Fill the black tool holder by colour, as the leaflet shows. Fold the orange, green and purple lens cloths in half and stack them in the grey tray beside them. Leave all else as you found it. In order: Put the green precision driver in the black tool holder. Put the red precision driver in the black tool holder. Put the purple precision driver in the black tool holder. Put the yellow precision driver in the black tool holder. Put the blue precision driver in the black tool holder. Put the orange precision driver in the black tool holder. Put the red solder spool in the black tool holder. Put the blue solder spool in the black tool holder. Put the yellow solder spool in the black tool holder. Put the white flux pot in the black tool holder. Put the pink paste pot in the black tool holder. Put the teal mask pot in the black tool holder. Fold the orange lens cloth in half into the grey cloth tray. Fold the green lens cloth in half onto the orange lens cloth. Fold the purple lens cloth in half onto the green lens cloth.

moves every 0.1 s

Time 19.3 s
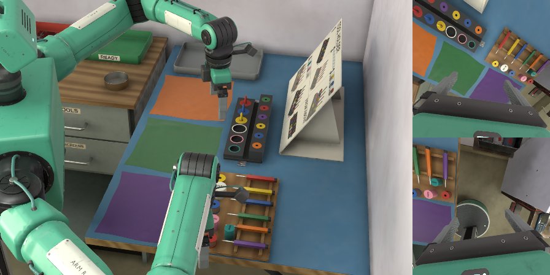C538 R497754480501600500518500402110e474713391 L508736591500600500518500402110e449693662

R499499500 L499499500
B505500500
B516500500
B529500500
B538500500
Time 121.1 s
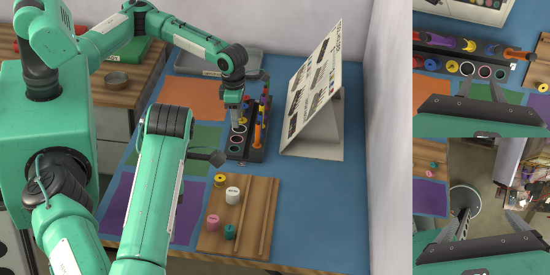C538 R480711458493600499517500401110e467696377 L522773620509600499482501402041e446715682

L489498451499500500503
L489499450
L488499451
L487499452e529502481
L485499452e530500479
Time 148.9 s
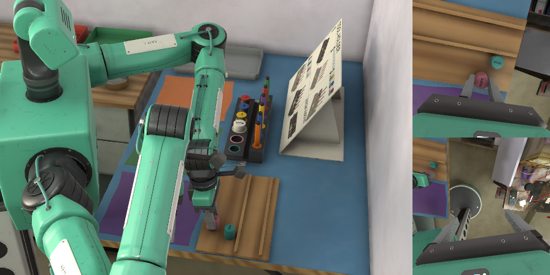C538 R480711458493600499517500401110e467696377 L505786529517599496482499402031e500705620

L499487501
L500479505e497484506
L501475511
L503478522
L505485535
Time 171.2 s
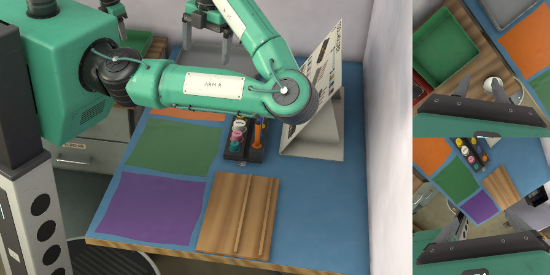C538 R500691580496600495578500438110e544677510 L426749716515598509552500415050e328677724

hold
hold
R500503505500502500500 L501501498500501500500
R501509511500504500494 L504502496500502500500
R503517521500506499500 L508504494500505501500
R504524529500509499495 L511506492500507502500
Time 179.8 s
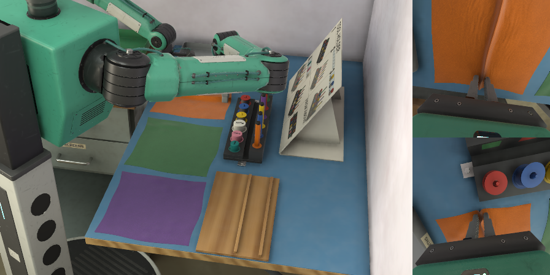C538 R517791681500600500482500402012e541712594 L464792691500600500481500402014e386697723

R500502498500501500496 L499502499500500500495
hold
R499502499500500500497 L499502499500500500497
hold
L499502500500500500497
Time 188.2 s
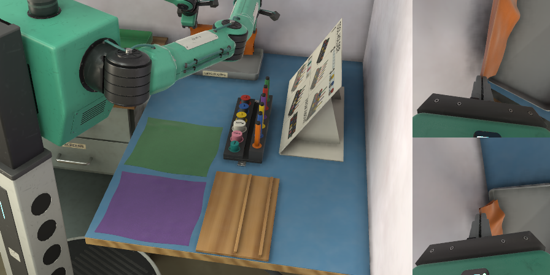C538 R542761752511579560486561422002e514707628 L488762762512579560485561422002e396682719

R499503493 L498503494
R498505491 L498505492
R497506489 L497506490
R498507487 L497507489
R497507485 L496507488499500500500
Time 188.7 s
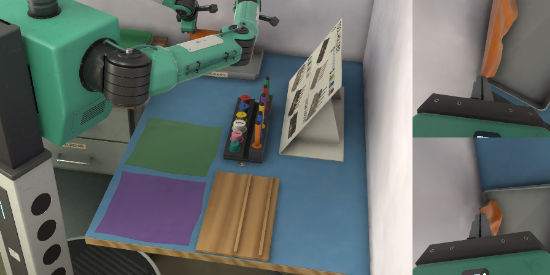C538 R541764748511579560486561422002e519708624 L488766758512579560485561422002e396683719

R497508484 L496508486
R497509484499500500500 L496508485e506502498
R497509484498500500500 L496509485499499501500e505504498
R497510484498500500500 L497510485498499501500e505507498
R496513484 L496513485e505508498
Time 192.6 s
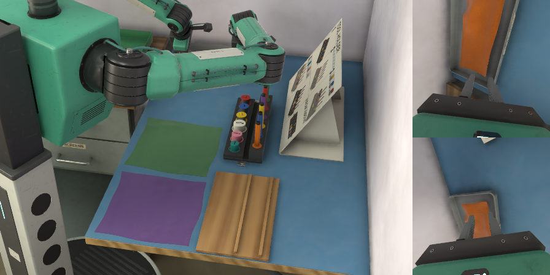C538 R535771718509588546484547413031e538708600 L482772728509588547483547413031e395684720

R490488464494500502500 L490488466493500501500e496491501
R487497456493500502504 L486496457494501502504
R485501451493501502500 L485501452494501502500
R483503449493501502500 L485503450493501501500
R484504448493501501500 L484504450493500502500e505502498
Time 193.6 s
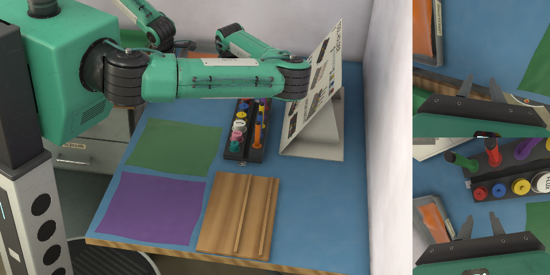C538 R520771668505597524480525405039e551702569 L467773679505597524480525405039e397683719

R484504448493501502500 L484503450493500502500
R484504448493500501500 L484503450493501501500
R483503448493500501500 L484503450493501501500
R483503449493501502504e502495472 L483503450493501502504e518509491
R483503449493501502500 L483503450494501502500e519508490
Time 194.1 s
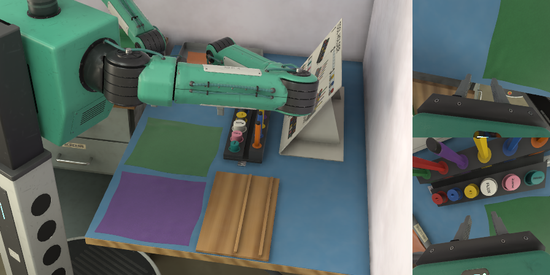C538 R512773640503599513478513403047e553701552 L459775652503599512478512403047e405689715

R483503449493501502500 L484503451494501501500e519512488
R483504450493501501500 L484504452493500501500e518516487
R485505454494500501503 L485506455494500501503
R488511464495500501500 L488511465495501501500
R492516475496500501500 L492516476496501501500
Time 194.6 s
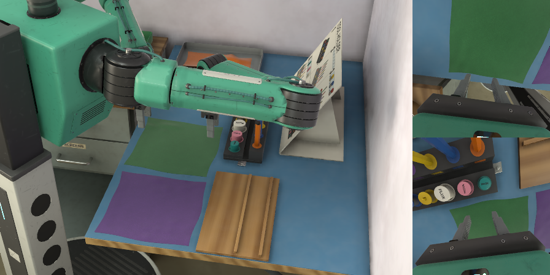C538 R505777616501600502477502403050e552700538 L452778628501600502477502403050e415697708

R495519487 L495520488
R497521495 L497521495
R498517499 L498517499
R499511500 L499511500
hold
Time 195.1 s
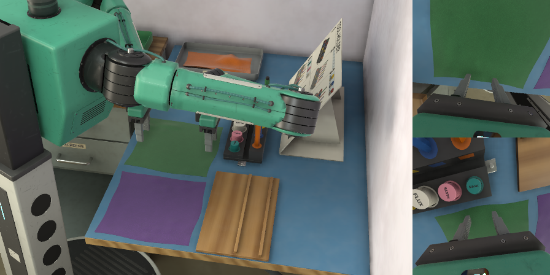C538 R504786612500600500477500403050e551704537 L451787625500600500476500403050e416704706

L499501500
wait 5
R498500500
hold
hold
L499499500
hold
hold
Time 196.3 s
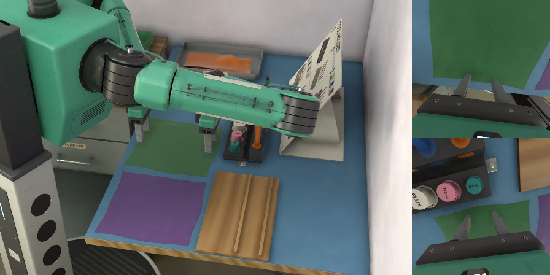C538 R504787612500600500477500403050e551705537 L451788625500600500476500403050e416705706

R499501500 L499501500
R499504500 L499504500
R499508500 L499507499
R499509500 L500508499
R499507500 L500507499
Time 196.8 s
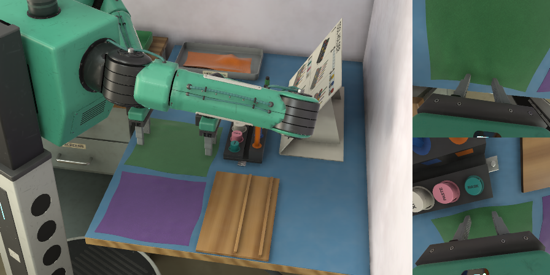C538 R504790612500600500477500403050e551706538 L451791625500600500476500403050e416707705

R499505500 L499505500
R499503500 L499503500
L499502500
hold
hold
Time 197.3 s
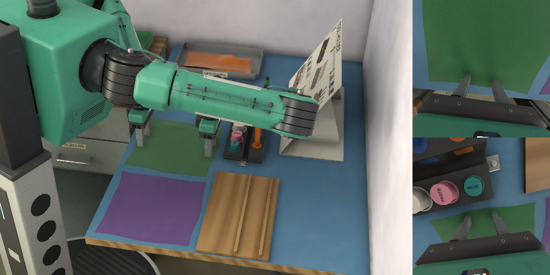C538 R504791613500600500477501403050e551707538 L451792625500600500476500403050e416708705

R499501500499501500495 L499501500500500500495
hold
hold
hold
R499501499500500500495 L499501500499500500495
hold
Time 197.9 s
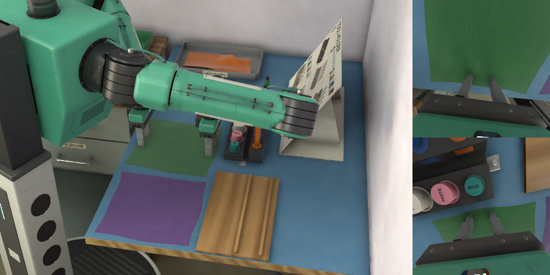C538 R504791613500600501477501403040e551707538 L452792625500600500476500403041e416708705

R499501498499500501497 L499501500500499500497
hold
L498501499
hold
R499501499500500500495 L498501499499500500495
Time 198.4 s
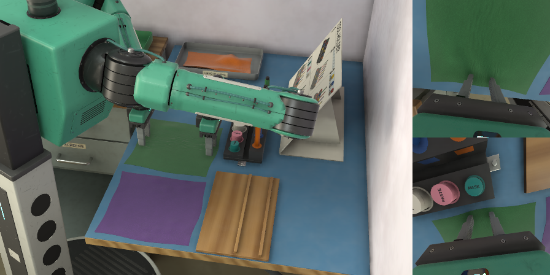C538 R504791613500600500477500403037e551707538 L452792625500600500477500403038e416708705

hold
R498501498499500500500 L499501499500500500500
hold
R499501499499500500495 L499501499500500500495
hold
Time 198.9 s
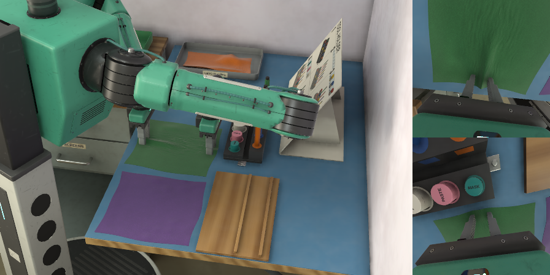C538 R504791613500600500477500403028e551707538 L452792625500600501477501403028e416708705

R499501498499500500497 L498501500499500500497
hold
hold
R498501499500500500495 L498501499500500500495
hold
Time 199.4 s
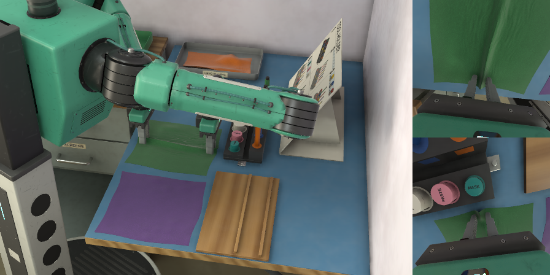C538 R504791613500600500477500403020e551707538 L452792625500600500477500403021e416708705

hold
R499501499499500500495 L499501499500500500495
hold
R499501499500500500497 L499501500499500500497
hold
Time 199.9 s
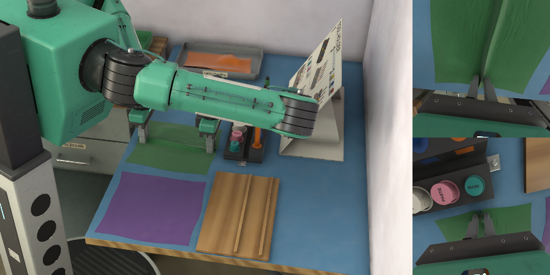C538 R504791613500600500477500403013e551707538 L452792625500600500477500403013e416708705

L498501500500500500500
hold
R499501499499501500496 L499501500500500500496
hold
R499501499500500500497 L498501500500500500497
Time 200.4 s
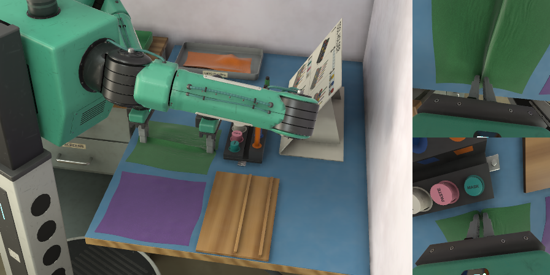C538 R504791613500600500477500403009e551707538 L452792625500600500477500403009e416708705

hold
R499501499500500500497 L498501500500500500497
hold
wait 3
R499501499499500500504 L498501500500500500504
hold
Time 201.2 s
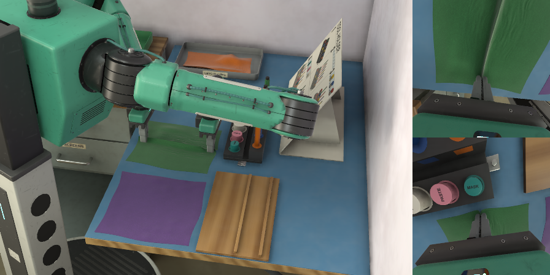C538 R504791613500600500477500403002e551707538 L452792625500600500477500403002e416708705

hold
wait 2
R499499499 L498499500
R499496499 L498496500
R500491500 L499491500
R500486500 L499486500e501488502
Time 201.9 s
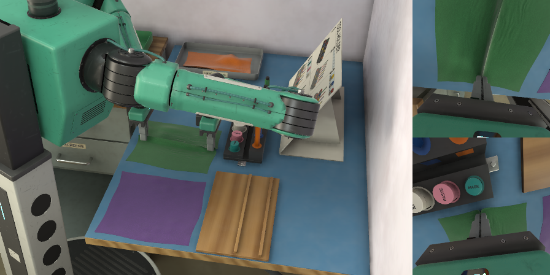C538 R504789613500600500477499403002e551706538 L452790625500600500477500403002e416707705

R499483500 L498483500
R499481500 L498482500
R499480501 L498480501
R500478502e502489499 L499478502
R500475504e502488502 L499476504
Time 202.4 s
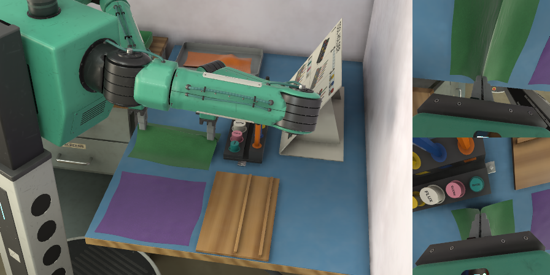C538 R504778613500600500477500403002e551702537 L452779626500600500477500403002e416700707

R500473505e502487503 L499474506
R500472506e502489502 L500472506
R501472507 L500472507
R502474511 L501474510
R503476516500499499500 L501476514500499501500
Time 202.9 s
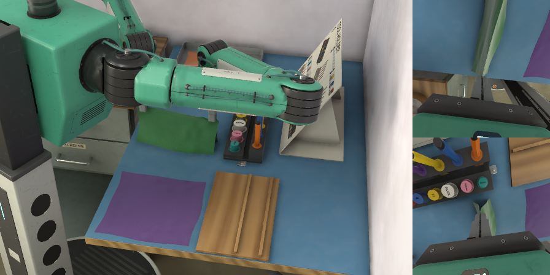C538 R505764618500600500477500403002e552696538 L453765630500600500477500403002e412690710

R504478521500498499500 L502478518500498501500
R505479525500498500500 L503479522500498500500
R505480527500498500500 L504480524500498500500
R505482528501498499500 L504482525501498500500
R506485531e501491526 L504485527
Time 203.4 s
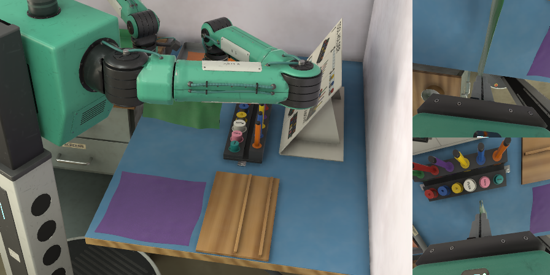C538 R508754632500600500481500402002e553693549 L455755642500600500480500402002e403683715

R507489533501499499500 L505489530501499500500
R507493536502499499500 L506493535502499499500e480493509
R507497538503500499500 L507497538503499499500e481493508
R508499539504500499500 L507499539504500499500
R508500539504500499500 L507500540504500500500
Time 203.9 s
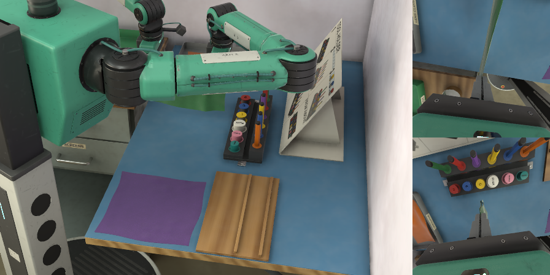C538 R512752652500600504482504402002e552691564 L459752661501600504481505402002e393680720

R508499540504500499500 L507499541504500500500
R507499540503500499500 L507500540503500499500
R508500539503500499500 L507500540503500499500
R508500539504500498500 L507500540504500499500e489497503
R508500539504500498500 L508499540504500499500
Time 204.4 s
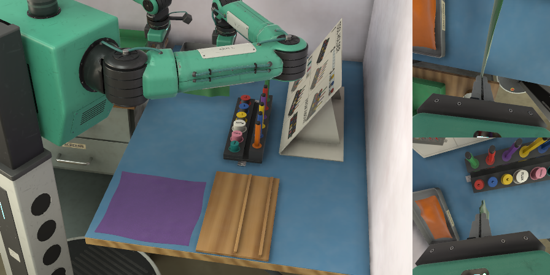C538 R517752673502600510482510402002e549692579 L464752683502599510481510402002e385679723

R509499539504500499500 L508499539504500499500
R510499538505500499500e491500525 L509500538504500499500
R511500537505500498500 L510500538505500499500
R513499536506500498500 L512500536506500499500
R514500535507500498500 L514500535507500499500
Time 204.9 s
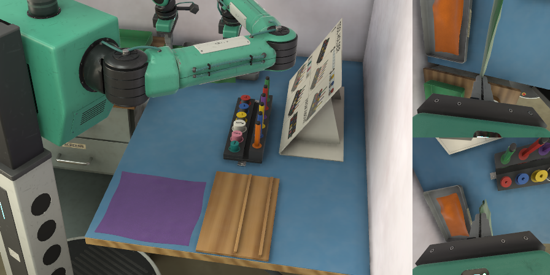C538 R523752694503598518482518403002e544693592 L470753703504598518481518403002e382679724

R516500534507500498500 L515500534507500499500e509497497
R516499533507500498500 L516499534507499499500
R516499534507500498500 L516499534507499498500
R516499534507500498500 L515500533507500498500
R516499534507500498500 L515500534507500498500
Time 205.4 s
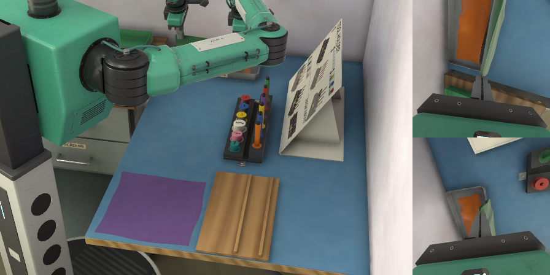C538 R531752712505595529483530406002e539695602 L478752722506595529482530406002e385678723

R515499533507500498500 L515500534507500499500
R513500531507500498500 L513500532507500499500e512502496
R511500530508500498500 L511500530508500499500e510500496
R508499528508500498500 L508499528508500498500e509501497
R506499526507501498500 L506500526507500498500
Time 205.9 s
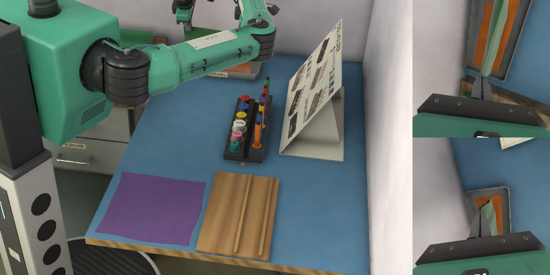C538 R537752729508591541484542411002e532698612 L484753739508591541483542411002e390679721

R505500525507501498500 L505501526507500498500
R505501525507500499500 L505501525507500499500
R505500525507500499500 L505500525507500499500
R505500525507500498500 L505500525507500499500
R504500524507500498500 L504501524507500498500
